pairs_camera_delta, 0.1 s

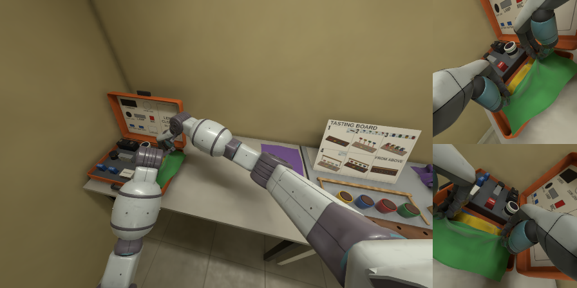R -278 39 853, 1 71 71, -94 -23 25, 0, tips 25 56 149, 30 77 154, 6 67 154. L -323 151 742, 0 72 70, 80 41 -43, 0, tips 21 -45 152, 29 -64 154, 6 -62 154. Base. Head -5 45. Camera 1524, 0 -71 -71

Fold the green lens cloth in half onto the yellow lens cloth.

R: position x=-11 y=+4 z=+10 rotation rx=+0.0 ry=+1.1 rz=+1.1 thumb thumb_x=+0 thumb_y=+14 thumb_z=-6 index index_x=+0 index_y=-13 index_z=-5 middle middle_x=+0 middle_y=-8 middle_z=-4 | L: position x=-12 y=+3 z=+11 rotation rx=+0.5 ry=+0.7 rz=+0.7 grip=+1 thumb thumb_x=+3 thumb_y=-26 thumb_z=-10 index index_x=-1 index_y=+16 index_z=-7 middle middle_x=+0 middle_y=+7 middle_z=-4 | base forward=+0 left=+0 turn_left=+0.0
